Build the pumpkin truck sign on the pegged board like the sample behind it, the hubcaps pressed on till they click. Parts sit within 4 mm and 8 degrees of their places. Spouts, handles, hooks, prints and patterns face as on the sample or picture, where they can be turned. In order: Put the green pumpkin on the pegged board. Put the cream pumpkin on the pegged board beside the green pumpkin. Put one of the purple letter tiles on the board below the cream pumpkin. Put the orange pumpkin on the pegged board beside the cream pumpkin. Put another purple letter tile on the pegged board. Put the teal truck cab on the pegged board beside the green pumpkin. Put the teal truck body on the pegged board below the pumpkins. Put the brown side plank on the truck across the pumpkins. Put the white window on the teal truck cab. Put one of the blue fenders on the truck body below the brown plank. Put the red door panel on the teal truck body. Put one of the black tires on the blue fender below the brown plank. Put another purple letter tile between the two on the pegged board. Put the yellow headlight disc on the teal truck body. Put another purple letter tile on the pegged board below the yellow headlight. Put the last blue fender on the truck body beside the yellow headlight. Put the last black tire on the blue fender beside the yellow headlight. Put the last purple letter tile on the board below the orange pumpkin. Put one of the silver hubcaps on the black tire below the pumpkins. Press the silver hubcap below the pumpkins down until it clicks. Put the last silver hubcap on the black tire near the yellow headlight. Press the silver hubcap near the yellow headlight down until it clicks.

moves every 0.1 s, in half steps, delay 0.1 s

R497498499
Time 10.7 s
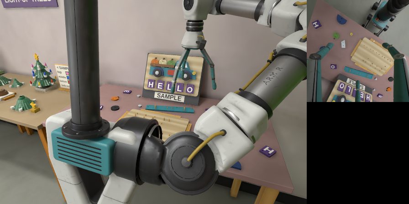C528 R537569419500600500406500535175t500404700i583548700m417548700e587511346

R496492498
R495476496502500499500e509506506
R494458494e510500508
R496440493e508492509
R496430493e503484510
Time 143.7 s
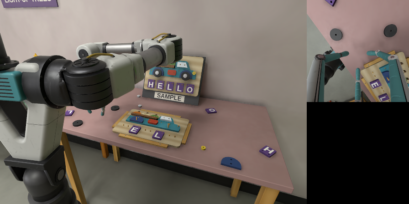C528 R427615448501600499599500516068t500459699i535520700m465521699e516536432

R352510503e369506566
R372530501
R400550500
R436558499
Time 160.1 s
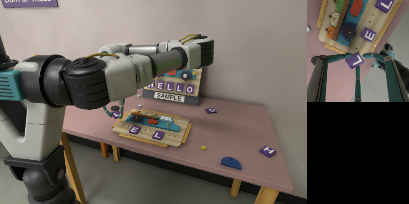C528 R458615436500600501451500413044t500470699i521513698m473516699e539534408

R588498451497578499500
R588498451497578499500
R586498450499578498500
R586504450499578498500
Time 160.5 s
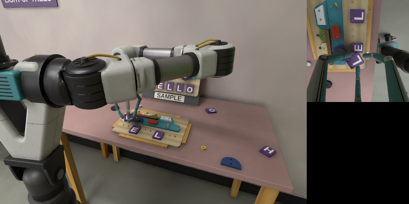C528 R472615429499600500419500441044t500470699i521513698m473516699e549536389

R585512451499576498500
R575530457500564500500
R561548465499550498500
R539554476499530498500
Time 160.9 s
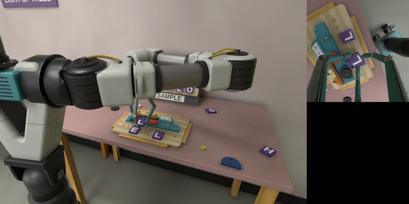C528 R486618422499600500403499478044t500470699i521513698m473516699e555539369

R521550488
R506536494
R501524497
R499512498502500499500
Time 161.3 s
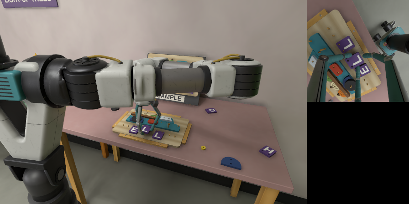C528 R490626420500600499401500487044t500470699i521513698m473516699e555541362

hold
hold
hold
hold
R496500498500498500500
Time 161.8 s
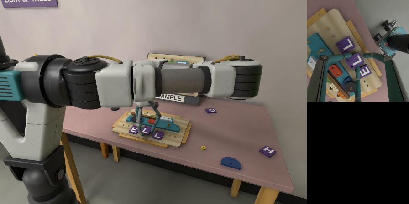C528 R490627420500600500401500487044t500470699i521513698m473516699e555542362

R498504497
R499508498
R499510498500498500500
R497510499
R497510499
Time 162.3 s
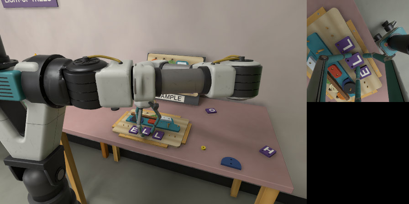C528 R490629419500600500401500486044t500470699i521513698m473516699e555542362

hold
hold
hold
hold
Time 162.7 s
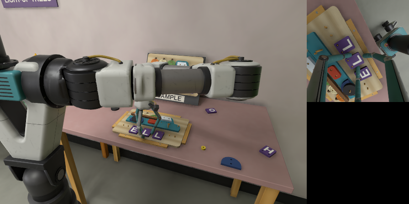C528 R490630420500600500401500485044t500470699i521513698m473516699e555542362

Rt500502500m502497500
R497496499t500501500m500500501
Rt500499500i501501500m499500500
R497494499t500498500i502501500m498501500
Rt500498500i503502500m498501499
R499490498t500497500i503502500m498501500
R499478498t500498500i506503500
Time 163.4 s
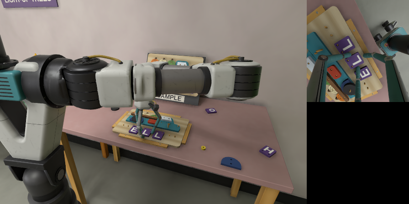C528 R490630420500600500401500486049t500468699i523514698m471517699e555542362

R501460497500496500500i505503501
R516434492500482500500i504502501
R539418483500464500500
R571428471500450500500
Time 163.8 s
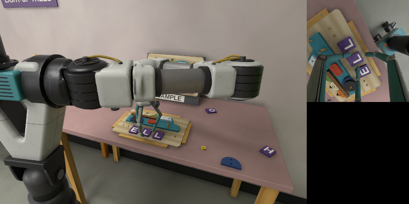C528 R491625419500600500401500483056t500466699i529517699m470518700e556541360

R600448460500440500500t500499500e491510358
R619472453500438500500e482520347
R629486450500436500500e475526351
R630494449500434500500e469524364
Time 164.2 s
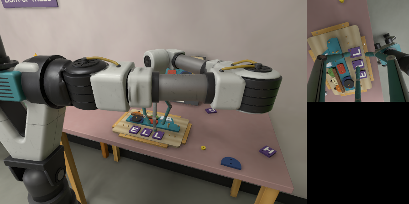C528 R505615414500600500411500455056t500465699i529517699m470518700e555542341

R630496449500434500500e465520381
R630498449499434498500e465518393
R632500448501434497500e464518410
R631506451501434497500e466514420
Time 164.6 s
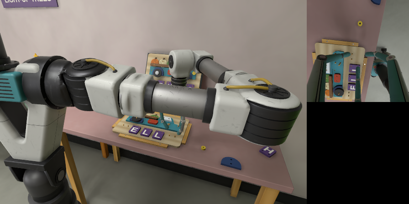C528 R526615407499600500432499427056t500465699i529517699m470518700e550545321

R627516451501436497500e469510434
R605536457499448498500e478504457
R578552467499462498500e485504472
R546556479e491504482
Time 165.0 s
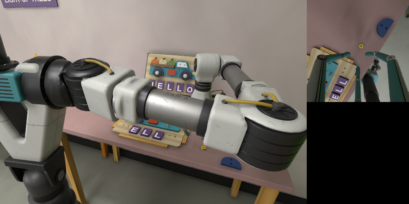C528 R547617399499600500461500408056t500465699i529517699m470518700e545547310

R522548489
R507530496
R500518500
R497508499
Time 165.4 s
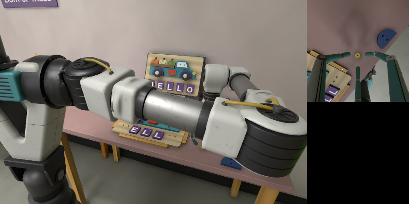C528 R553626397500600500469500405056t500465699i529517699m470518700e544547308

hold
hold
hold
R498508501t500502500i498499500m502498500
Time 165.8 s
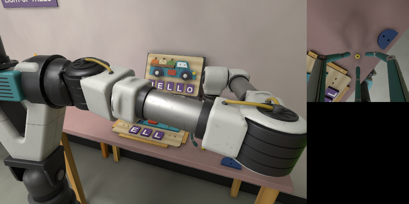C528 R553627397500600500469500405056t500465699i529517699m470518700e544547309

R501520502502498499500t500508500i493496500m507495500
R501528502t500511500i490494500m510494500
R500528500t500506500i496497500m504498500
R497522499t500504499i494497498m506497498
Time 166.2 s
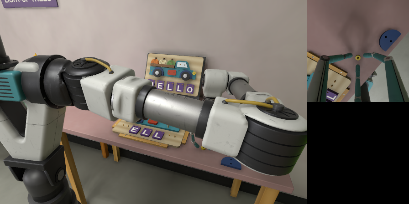C528 R553630397500600500470500405038t500475699i521513699m478512700e544547309

R497514499t500501500i498499500m502499500
R497506499m501499500
Rt500503500i497498500m504498500
Rt500501500i499499500m501499500
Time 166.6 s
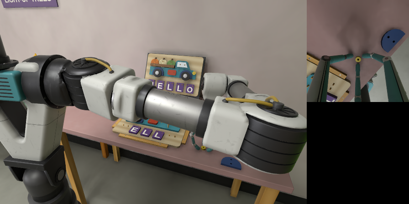C528 R553633398500600500470500405032t500477699i519511699m481511699e545547309

Rt500501500i498499500m502499500
Rt500503499i495497499m504498499
hold
Rt500504500i496497499m504498499
Rt500503500i497498499m504498499
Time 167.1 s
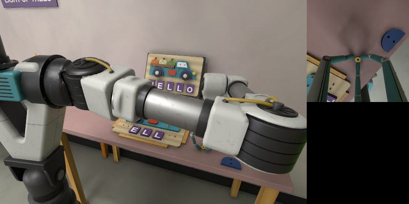C528 R553633398500600500470500405021t500481698i513508698m486508698e545547309

Rt500501501i499500501m501499501
Rt500502501i503502502m497502502
hold
Rt500504501
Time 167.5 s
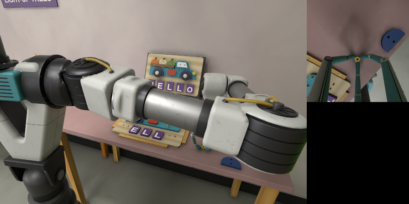C528 R553633398500600500470500405019t500484699i513508699m486508699e545547309

Rt500504500
Rt500505500
Rt500501500i499499500m501499500
Rt500504498i493496498m507496498
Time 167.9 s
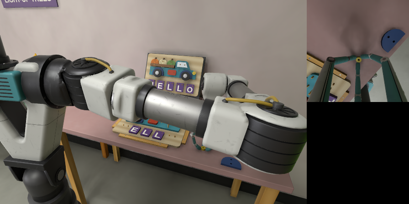C528 R553633398500600500470500405018t500489700i515508699m485509699e545547309

Rt500505498i492496498m508495498
hold
hold
R497482499
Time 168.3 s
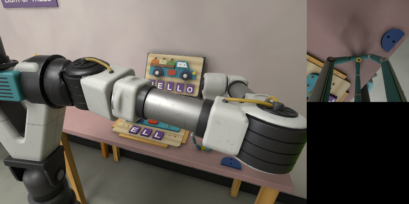C528 R553633397500600500470500405015t500490699i513507699m486508699e545547309

R497460499e497504495
R491428508500498500500e500502500
R483406522500494500500e508502516
R466410551500492500500e523496545
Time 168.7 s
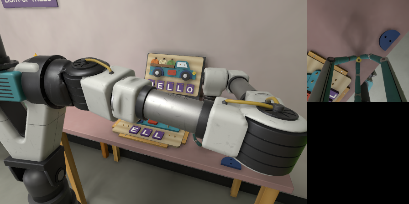C528 R553626398500600500471501404015t500490699i513507699m486508699e544547309

R449426578500490500500
R435454601500488500500
R425476611498488501500
R422492618500488500500
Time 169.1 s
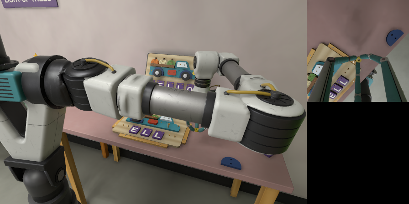C528 R545616410500600500476500403015t500490699i513507699m486507699e549546319

R422504615500488500500
R432522600
R446538577501494502500
R465546547
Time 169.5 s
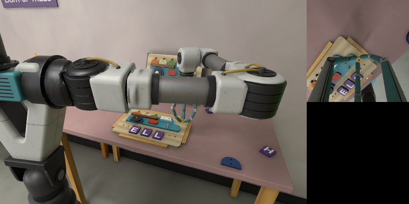C528 R534617428500600500482500402015t500490699i513507699m486507699e555542340

R480542524t500503499i493496497m507497497
R491530508
R494516501502500499500
R497508499
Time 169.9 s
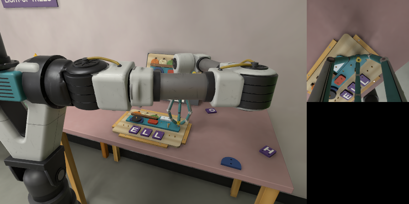C528 R531624433499600500483500401015t500489699i513507699m487507699e556542348

hold
hold
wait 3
R498502497
R498506497
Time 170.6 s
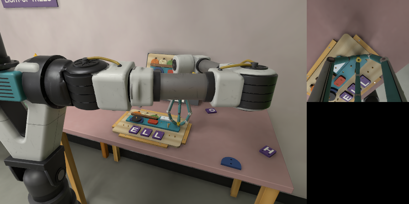C528 R531625433500600500483500401015t500489699i513507699m487507699e556542348

R498510497
R496512498
R497512499
R497508499
